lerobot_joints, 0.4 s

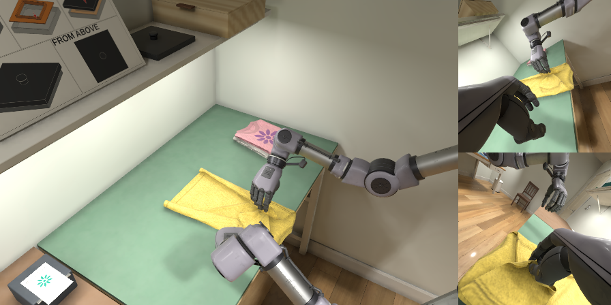R joints 44 -9 59 42 -96 -77, 601 -45 54, 0 19 -98, -1 98 19, 0, tips 15 46 121, 21 59 125, 5 56 125, -11 52 122, -29 53 109. L joints 25 15 103 54 -95 -41, 554 224 128, 9 -15 -99, -50 85 -17, 34, tips 15 -22 124, 23 -71 125, 5 -72 125, -13 -72 122, -33 -72 110. Torso joints 493. Base. Camera 262 749 938, 41 -67 -61, -85 -53 1
{"right_j1.pos": 43.7, "right_j2.pos": -8.6, "right_j3.pos": 59.1, "right_j4.pos": 41.9, "right_j5.pos": -95.7, "right_j6.pos": -77.4, "right_grip.pos": 0, "right_thumb_x.pos": 15.3, "right_thumb_y.pos": 45.8, "right_thumb_z.pos": 121.1, "right_index_x.pos": 21.5, "right_index_y.pos": 59.0, "right_index_z.pos": 125.4, "right_middle_x.pos": 5.0, "right_middle_y.pos": 56.3, "right_middle_z.pos": 125.2, "right_ring_x.pos": -11.2, "right_ring_y.pos": 52.0, "right_ring_z.pos": 121.7, "right_little_x.pos": -29.3, "right_little_y.pos": 52.9, "right_little_z.pos": 109.3, "left_j1.pos": 24.9, "left_j2.pos": 14.9, "left_j3.pos": 103.0, "left_j4.pos": 54.0, "left_j5.pos": -94.9, "left_j6.pos": -40.9, "left_grip.pos": 36, "left_thumb_x.pos": 14.9, "left_thumb_y.pos": -22.2, "left_thumb_z.pos": 124.2, "left_index_x.pos": 22.7, "left_index_y.pos": -71.3, "left_index_z.pos": 125.0, "left_middle_x.pos": 5.0, "left_middle_y.pos": -71.5, "left_middle_z.pos": 125.0, "left_ring_x.pos": -13.0, "left_ring_y.pos": -71.7, "left_ring_z.pos": 121.8, "left_little_x.pos": -33.3, "left_little_y.pos": -72.1, "left_little_z.pos": 109.7, "t1.pos": 493.0, "forward.pos": 0.0, "left.pos": 0.0, "turn_left.pos": 0.0}

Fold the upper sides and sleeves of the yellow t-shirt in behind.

{"right_j1.pos": 44.9, "right_j2.pos": -10.5, "right_j3.pos": 55.4, "right_j4.pos": 42.1, "right_j5.pos": -93.8, "right_j6.pos": -79.3, "right_grip.pos": 0, "right_thumb_x.pos": 18.2, "right_thumb_y.pos": 65.6, "right_thumb_z.pos": 111.1, "right_index_x.pos": 20.5, "right_index_y.pos": 41.9, "right_index_z.pos": 118.4, "right_middle_x.pos": 5.0, "right_middle_y.pos": 48.6, "right_middle_z.pos": 122.1, "right_ring_x.pos": -11.4, "right_ring_y.pos": 52.5, "right_ring_z.pos": 121.7, "right_little_x.pos": -29.9, "right_little_y.pos": 53.6, "right_little_z.pos": 109.3, "left_j1.pos": 24.9, "left_j2.pos": 14.9, "left_j3.pos": 103.1, "left_j4.pos": 54.1, "left_j5.pos": -94.9, "left_j6.pos": -40.9, "left_grip.pos": 36, "left_thumb_x.pos": 15.0, "left_thumb_y.pos": -22.1, "left_thumb_z.pos": 124.2, "left_index_x.pos": 23.0, "left_index_y.pos": -71.3, "left_index_z.pos": 125.0, "left_middle_x.pos": 5.0, "left_middle_y.pos": -71.6, "left_middle_z.pos": 124.9, "left_ring_x.pos": -13.3, "left_ring_y.pos": -71.7, "left_ring_z.pos": 121.8, "left_little_x.pos": -33.0, "left_little_y.pos": -71.8, "left_little_z.pos": 109.7, "t1.pos": 493.0, "forward.pos": 0.0, "left.pos": 0.0, "turn_left.pos": 0.0}
